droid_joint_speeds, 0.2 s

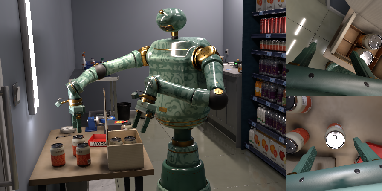R joints 81 23 -88 61 110 -97 84, 581 -178 951, 1 0 -100, -27 -96 -1, 88. L joints 52 44 -57 121 82 -109 84, 459 177 996, 38 -10 -92, -23 -97 0, 81. Torso joints 398. Base. Camera 1394 1368 1417, -62 -76 -18, -77 63 -4

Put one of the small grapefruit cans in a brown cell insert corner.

[-0.23, -0.09, 0.00, -0.22, -0.24, 0.27, -0.21, 0.20, 0.00, 0.00, 0.00, 0.00, 0.00, 0.00, 0.00, 0.26, 0.000, 0.000, 0.000, 0.00]
